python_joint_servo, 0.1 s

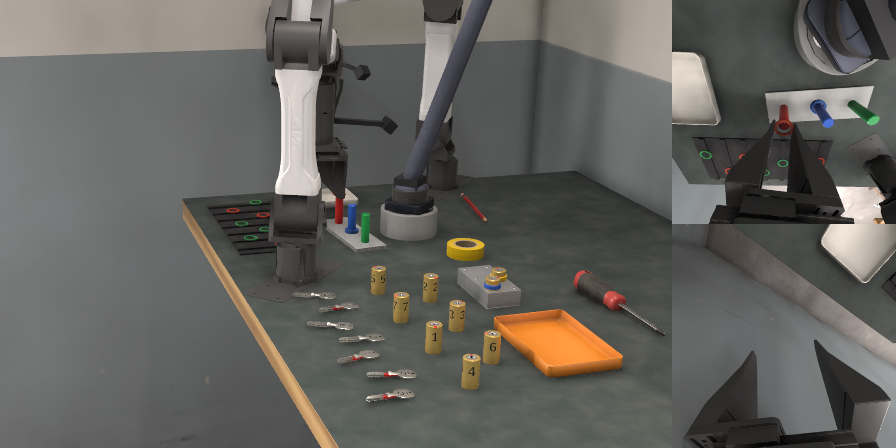R joints 12 -2 104 71 90 14, 301 -236 976, 10 3 -99, 3 100 3, 75. L joints 69 -2 118 64 91 104, 118 37 919, 0 1 -100, -58 81 1, 23. Camera -741 1737 1481, 43 -85 -31, -89 -46 2
right.servo_j([0.211, -0.028, 1.823, 1.238, 1.562, 0.244])
right.gripper.move(0.075)
left.servo_j([1.199, -0.028, 2.061, 1.121, 1.580, 1.821])
left.gripper.move(0.023)

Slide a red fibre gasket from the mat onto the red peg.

left.servo_j([1.200, -0.026, 2.074, 1.109, 1.581, 1.821])
left.gripper.move(0.013)
